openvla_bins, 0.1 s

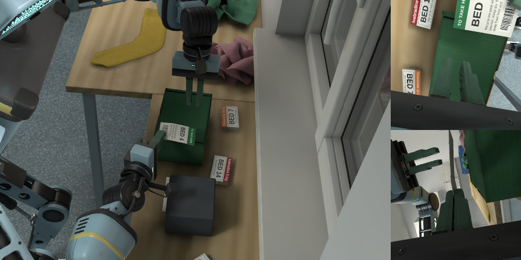R -85 16 1295, 34 -64 69, -5 72 69, 0. L -4 -75 1343, -6 85 53, -99 -11 8, 13. Base. Camera 1070, 6 -69 -72

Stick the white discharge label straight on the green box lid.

130 115 140 128 130 130 0 128 128 128 128 128 128 29 128 128 128
